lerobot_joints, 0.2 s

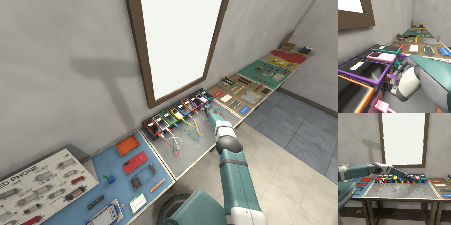R joints -42 85 38 3 57, 659 598 52, 0 68 -73, 100 0 0, 1, tips 18 35 106, 19 57 108, 6 45 62. Torso joints 698. Base. Head 52 50. Camera -12 234 825, 40 51 -77, 79 -62 0
{"j1.pos": -42.5, "j2.pos": 84.7, "j3.pos": 38.0, "j4.pos": 3.1, "j5.pos": 57.2, "grip.pos": 1, "thumb_x.pos": 17.6, "thumb_y.pos": 34.7, "thumb_z.pos": 105.9, "index_x.pos": 18.9, "index_y.pos": 56.6, "index_z.pos": 108.1, "middle_x.pos": 6.2, "middle_y.pos": 45.2, "middle_z.pos": 62.3, "t1.pos": 697.9, "forward.pos": 0.0, "left.pos": 0.0, "turn_left.pos": 0.0, "pan.pos": 52.0, "tilt.pos": 50.0}

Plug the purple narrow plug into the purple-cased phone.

{"j1.pos": -42.5, "j2.pos": 85.6, "j3.pos": 36.4, "j4.pos": 3.8, "j5.pos": 57.3, "grip.pos": 0, "thumb_x.pos": 18.5, "thumb_y.pos": 41.2, "thumb_z.pos": 102.8, "index_x.pos": 20.0, "index_y.pos": 49.7, "index_z.pos": 104.2, "middle_x.pos": 6.2, "middle_y.pos": 44.5, "middle_z.pos": 62.9, "t1.pos": 697.9, "forward.pos": 0.0, "left.pos": 0.0, "turn_left.pos": 0.0, "pan.pos": 52.0, "tilt.pos": 50.0}
